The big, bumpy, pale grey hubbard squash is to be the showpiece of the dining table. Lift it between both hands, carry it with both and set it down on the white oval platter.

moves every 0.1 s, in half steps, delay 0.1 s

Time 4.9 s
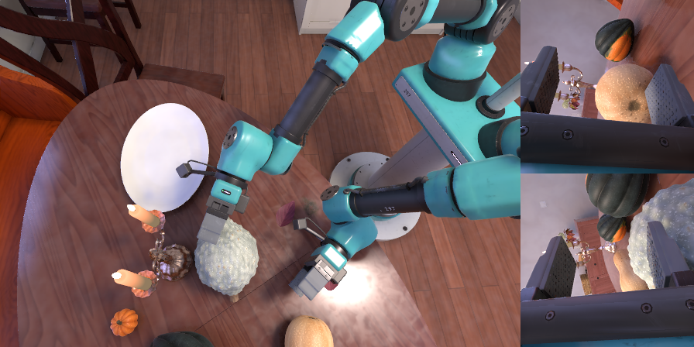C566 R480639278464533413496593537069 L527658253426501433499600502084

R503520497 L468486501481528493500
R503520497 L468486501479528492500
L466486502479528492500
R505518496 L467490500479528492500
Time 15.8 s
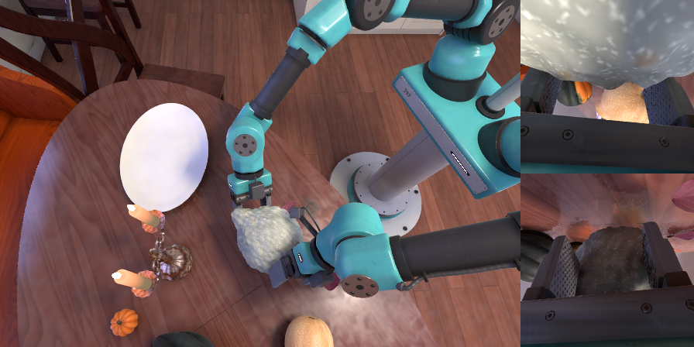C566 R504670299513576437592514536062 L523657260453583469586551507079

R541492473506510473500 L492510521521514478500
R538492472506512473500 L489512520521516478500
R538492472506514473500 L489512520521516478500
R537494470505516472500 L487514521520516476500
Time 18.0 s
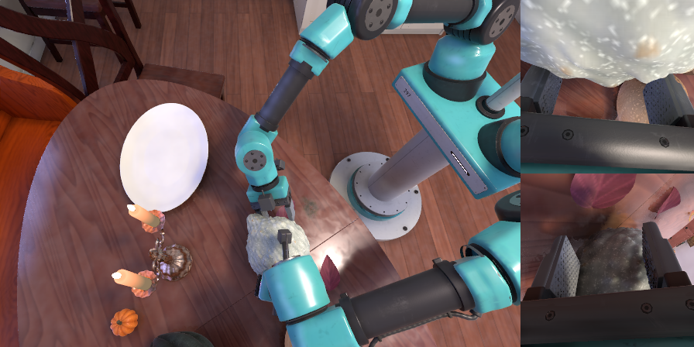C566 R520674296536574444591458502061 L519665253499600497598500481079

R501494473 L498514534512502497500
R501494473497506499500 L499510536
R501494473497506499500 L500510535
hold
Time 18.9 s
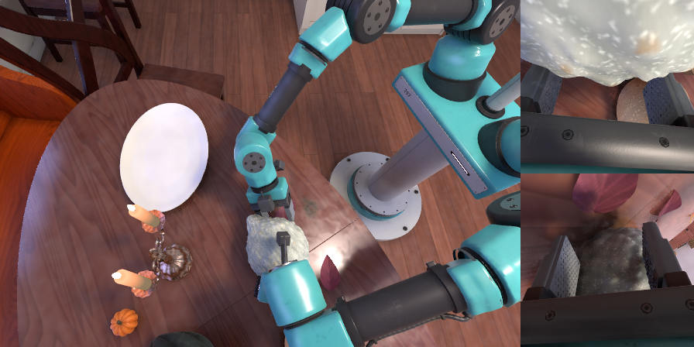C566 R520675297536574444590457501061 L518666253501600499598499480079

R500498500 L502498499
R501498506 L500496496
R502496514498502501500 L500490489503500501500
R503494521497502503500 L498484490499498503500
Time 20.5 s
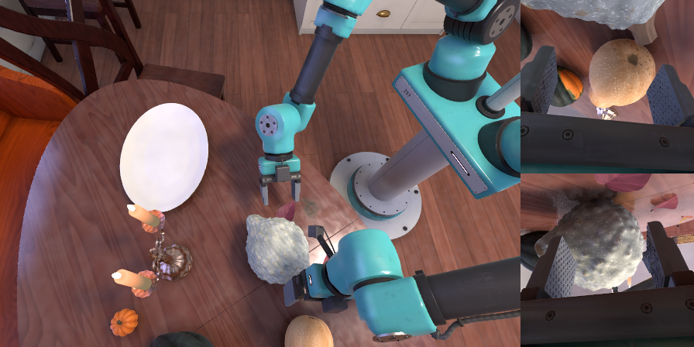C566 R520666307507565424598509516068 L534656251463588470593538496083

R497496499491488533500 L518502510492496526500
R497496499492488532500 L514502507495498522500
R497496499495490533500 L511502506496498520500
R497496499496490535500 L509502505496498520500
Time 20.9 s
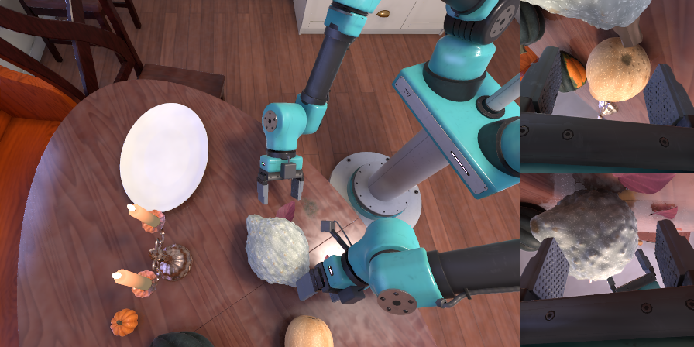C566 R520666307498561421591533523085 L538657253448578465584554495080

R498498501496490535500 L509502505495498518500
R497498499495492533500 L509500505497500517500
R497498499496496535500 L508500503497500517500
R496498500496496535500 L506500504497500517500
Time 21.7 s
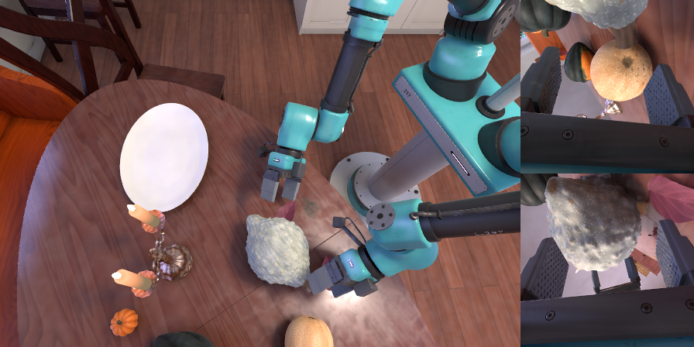C566 R518664307476549416561575526085 L541657255428559462566575493080

R497496499494502536500 L514502511499504531500
R496496500494502536500 L515502513499506531500
R495494498494502536500 L520504515501506532500
R496496500493502534500 L520506515503506531500
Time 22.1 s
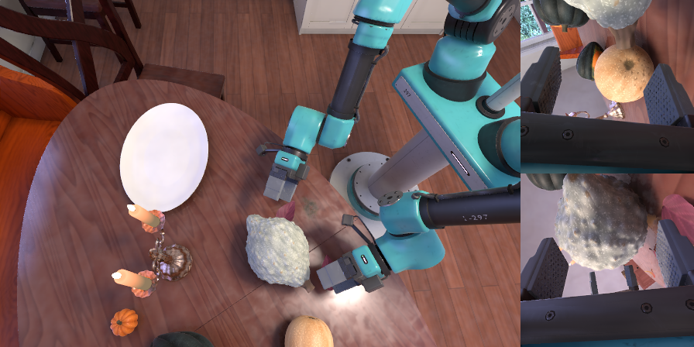C566 R518664307463537415539589523085 L545658258416540465546588490080

R497496499494502531500 L520506515502508530500
R499496498495502528500 L519506513501508526500
R499496498495502524500 L518506510501506522500
R498498501495502518500 L515502509503504516500
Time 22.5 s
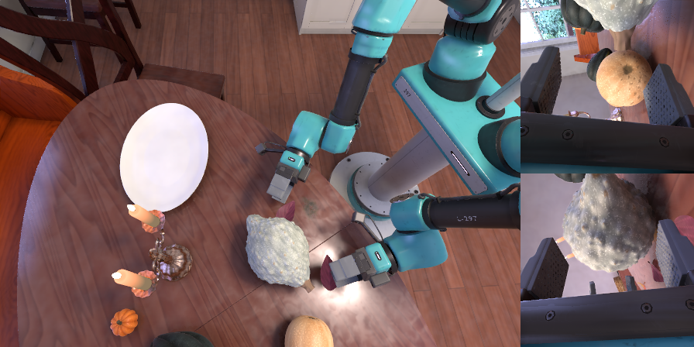C566 R517663307455525414517597519085 L549659261407523470527596490080

R498498501497500512500 L512502508502504510500
R500500500497500508500 L507502506501502506500
L503502501500502504500
hold
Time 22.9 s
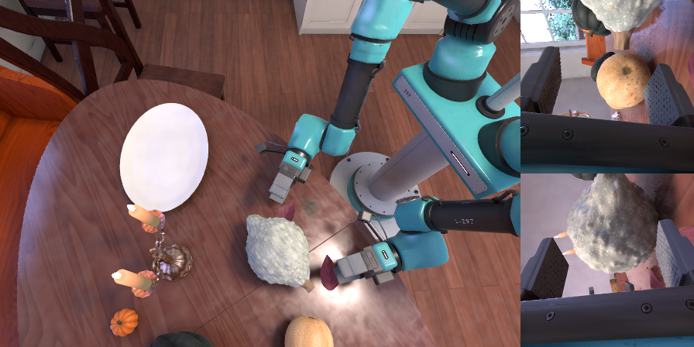C566 R517663307452518414509598516085 L551659262405516472519598491080

R500498500
hold
R499500498 L497500499
R491504489 L487502495
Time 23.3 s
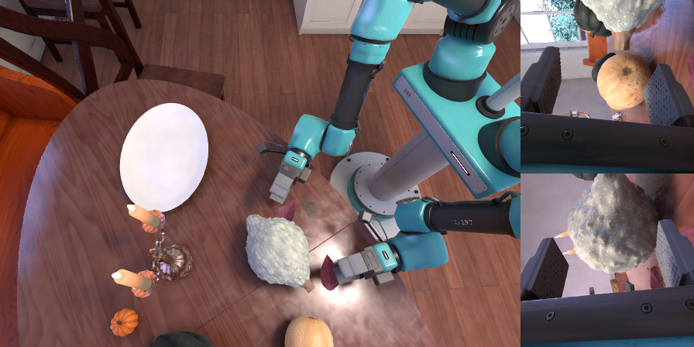C566 R517662307452518414509598516085 L551660262405515473519598490080

R479506477501502502500 L472506491497498499500
R464512464502504499500 L453512484495496498500
R455516452502506499500 L438516480495496498500
R456514452 L438516480497496499500
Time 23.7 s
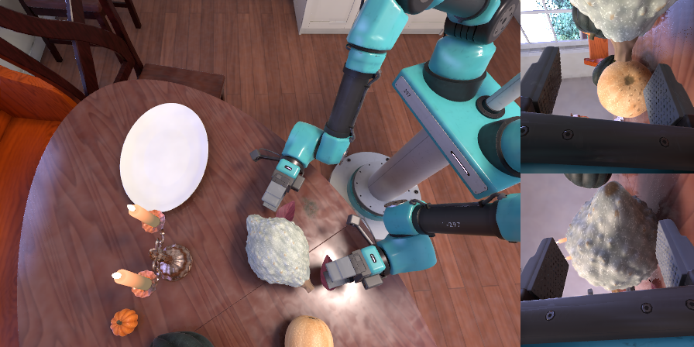C566 R510665299450519415510598516085 L541662259406515471520597488080

R464512459 L449512484
R472508467 L458510490
R481506473 L467508495
R488504479 L476504500
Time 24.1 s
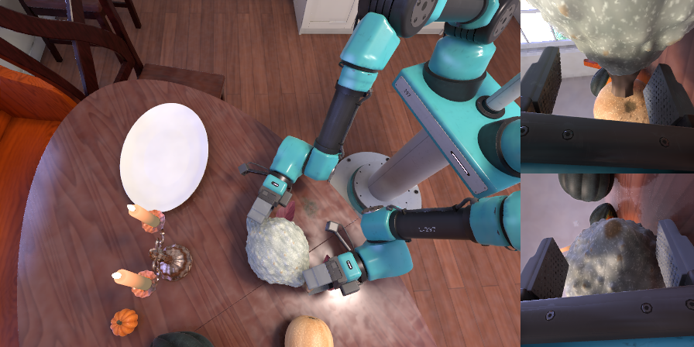C566 R503667292450519416510598516085 L532664257406516470520597488080

R494504481 L481502502
R500504485 L488502508
R507504486502500499489 L490500511500500500489
R510504484 L489500514
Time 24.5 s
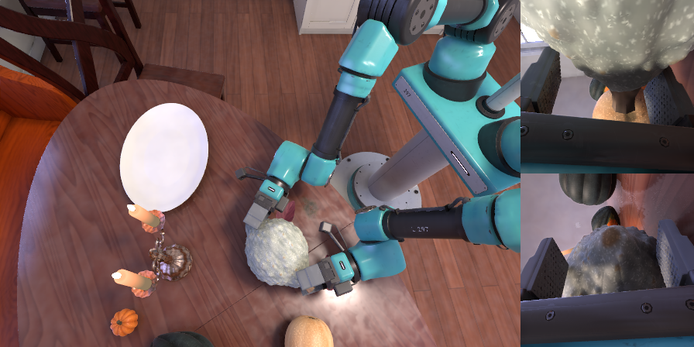C566 R502667290448518416510598515084 L530665256407516468520597489081

R512506484 L487500515
R515504480 L486500517
hold
hold
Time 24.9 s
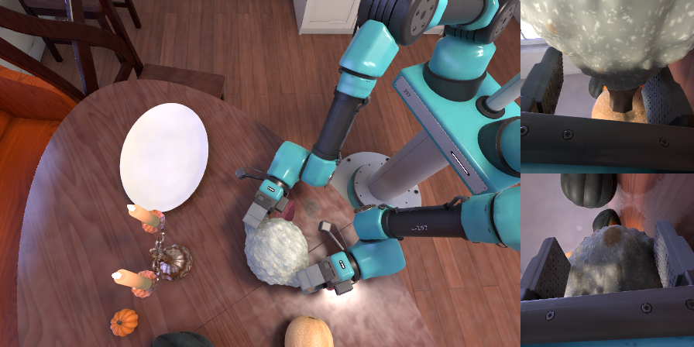C566 R502667290447518417511598515081 L530665256407516467521597489077

R515504480503494501504
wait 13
R517498479 L484496518
R519492478 L484490518
R521480479 L486476522
R522464481 L486462524
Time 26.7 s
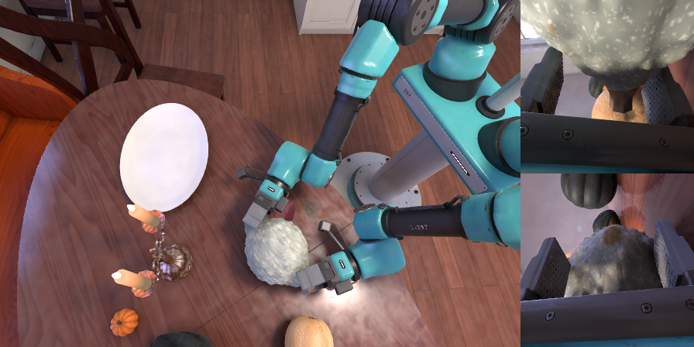C566 R502666290447519417512598515081 L530664257407517467521597489076

R525456482503492503500 L487456525
R528454483 L490454526
R526462484 L490460526496508502500
R525470482 L487468525
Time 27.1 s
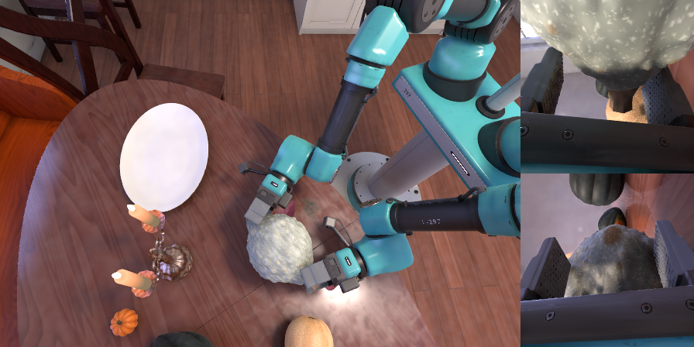C566 R503659291446519418511598515081 L532656258407517466521597490076

R521482479 L486480522
hold
hold
hold
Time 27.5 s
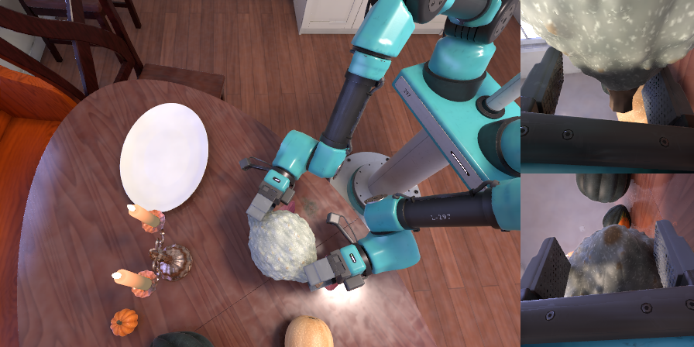C566 R504656292447519418512598515081 L532654258407517467522597489076

hold
hold
R521494478
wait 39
R510492482 L475490527
R501488493503492503500 L465488535
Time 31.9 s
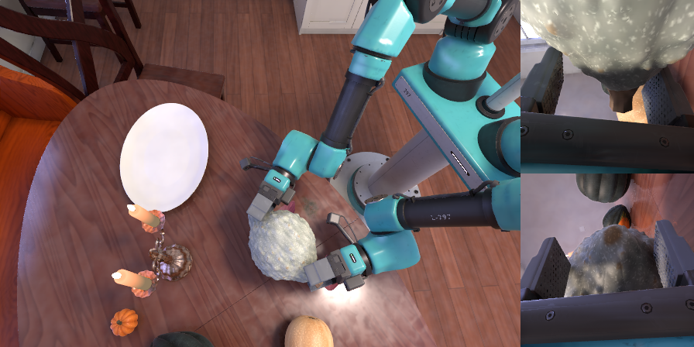C566 R503656292447519418512598515081 L532654259407517467522597489076

R489486505 L451484546
R475486513 L440484556
R461484526503494503500 L426482569496510502500
R455482536503496503500 L415482575497512503500
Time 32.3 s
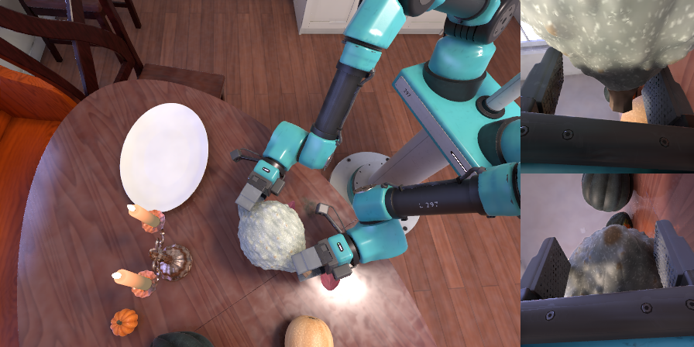C566 R494654300446519418512598515081 L523652266407517467522597489076

R449480543502498504500 L407478581497514503500
R447478548502500504500 L404474585495514504500
R447472548502500505500 L405472586497516503500
R445470549504500505500 L406470588497516503500
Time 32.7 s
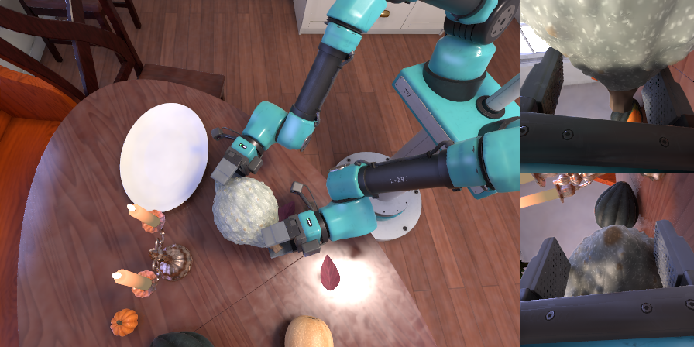C566 R480651315442518421512598513081 L506648280405516472520597488076

R444478547504500505500 L406478588497516503500
R445490549502502504500 L407488590495516504500
R445502549502502504500 L409500589495516504500
R445504549503502503500 L409504591497516503500
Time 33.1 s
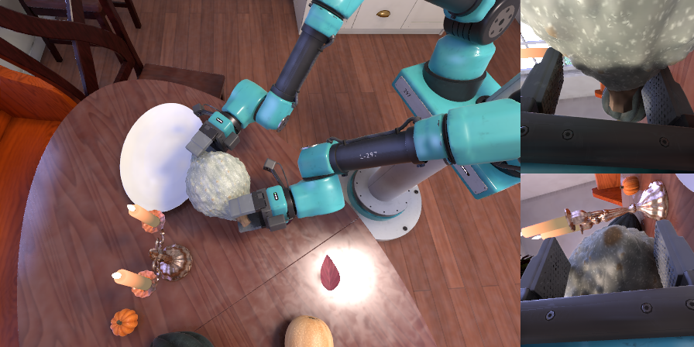C566 R465649331436517425511599513081 L489647294403514478517598486076

R444510547503502503500 L409508591497516503500
R444512545502500504500 L410508589495516504500
R443518543503500503500 L411514590
R443520543503498503500 L413518590497512503500
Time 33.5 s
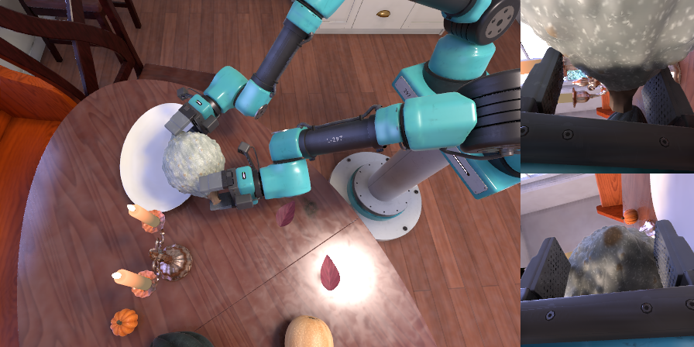C566 R450653346432516428511599512081 L471651308402513484516598485076

R447520537503496503500 L422518585
R454522529503496503500 L430518579496510502500
R463518519 L442514570
R469518509 L449514562
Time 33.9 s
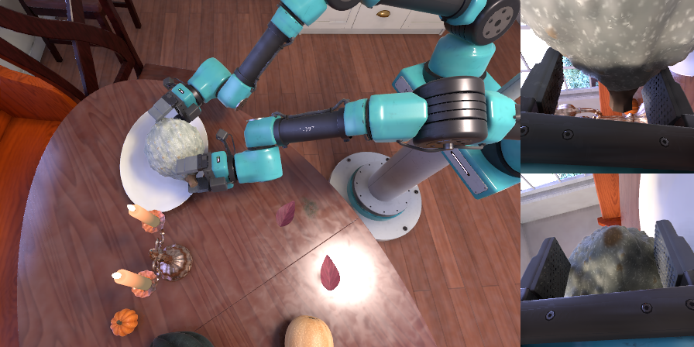C566 R438658358431515430511599511081 L458657319402513486515598485076

R478518501 L460514553
R487516495 L469512547
R495514489 L474510540
R501510482 L481508535
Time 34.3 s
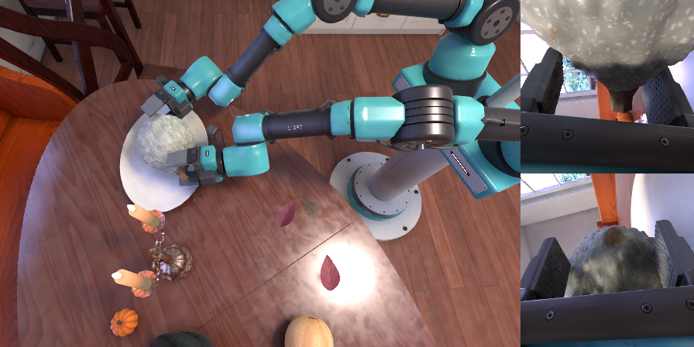C566 R432663364430515430510599511081 L452661325402513487515598485076

R505508476 L486504528
R508506474 L490502526
hold
L492494526
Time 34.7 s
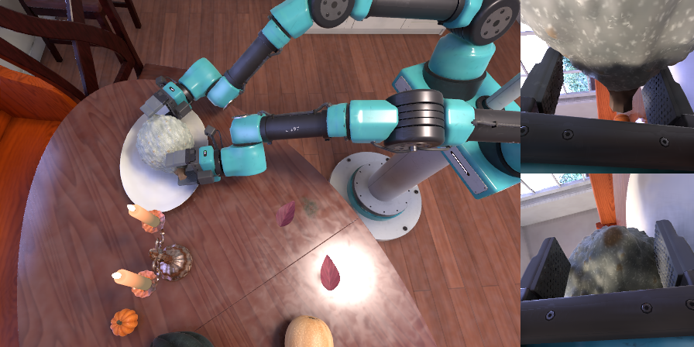C566 R431665364430515430510599511081 L452663325402513487515598485076

hold
hold
R510502474 L492498526
R510504474 L492502526
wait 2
R509506472
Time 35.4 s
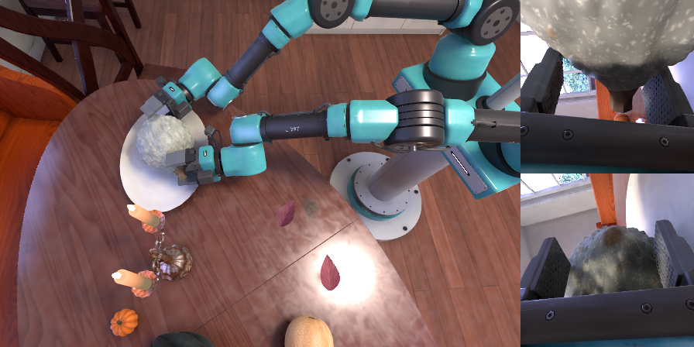C566 R431665364431515430510599511081 L452663325402513487515598485076

hold
hold
hold
R512504473
hold
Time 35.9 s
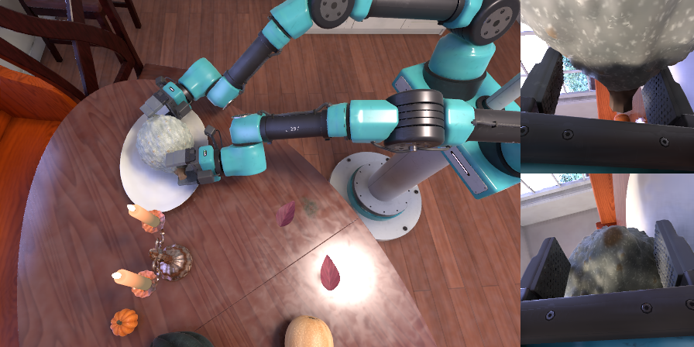C566 R431665364431515430510599511081 L452663325402513486515598485076

hold
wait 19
R509504476 L496502520
R507504481 L498500514
R505504487 L500500509
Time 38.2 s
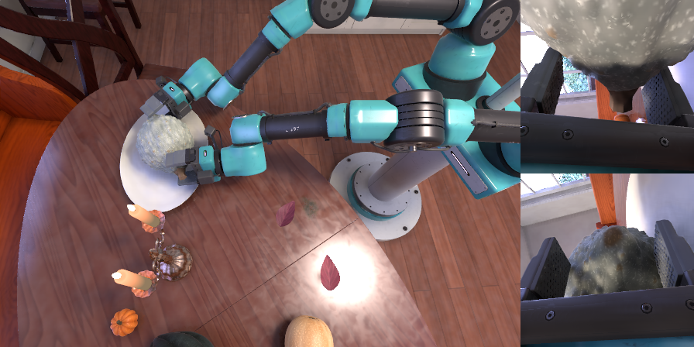C566 R431665364431515429510599511081 L452663325402513487515598485076

R504504494504494500510 L502500505496504502510
R501504497504496500508 L503500501496504502508
R501504502 L502498499
R503498507 L506500495
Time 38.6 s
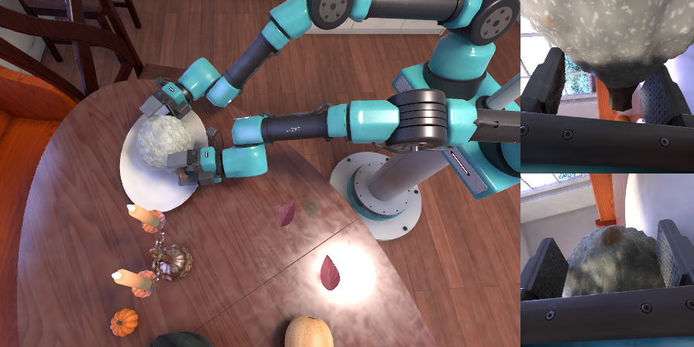C566 R431665364432516428510599512089 L452663325401512489514598484071

R507498515 L515498493
R517492523 L528490494
R528486529 L540484497
R542474536 L555474501
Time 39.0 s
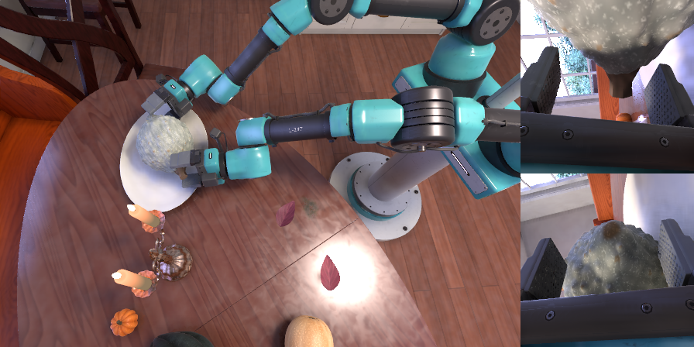C566 R434664368432516428510599513089 L457662324401512489513598483084

R555470539500498500505 L566468505500500500510
R559462539 L569460508
R557462538 L566460510
R551464534 L559462509
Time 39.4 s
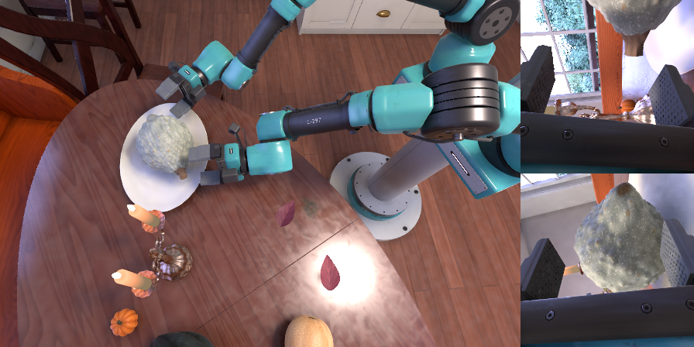C566 R445657376433516428509599513094 L471655325401511489513598483094

R544470529 L550468508
R532476518 L536476506
R522482514 L524482505
R510492507 L512492501
